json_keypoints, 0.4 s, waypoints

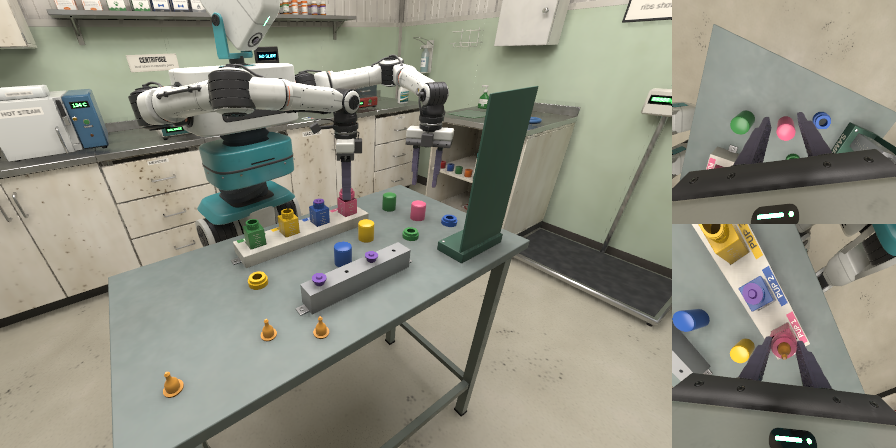R 357 150 105, 0 1 -100, -71 70 0, 46. L 474 376 107, 0 0 -100, 91 42 0, 50. Base. Camera 1004 -437 485, -67 56 -49, 65 76 -3
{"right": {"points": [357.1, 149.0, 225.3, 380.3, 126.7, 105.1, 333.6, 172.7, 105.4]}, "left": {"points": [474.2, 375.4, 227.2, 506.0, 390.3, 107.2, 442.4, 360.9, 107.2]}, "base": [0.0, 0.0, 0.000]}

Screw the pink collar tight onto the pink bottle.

{"right": {"points": [357.1, 149.3, 224.2, 355.5, 122.0, 104.1, 358.4, 177.4, 104.3]}, "left": {"points": [474.4, 375.3, 227.1, 506.1, 390.2, 107.1, 442.6, 360.9, 107.1]}}
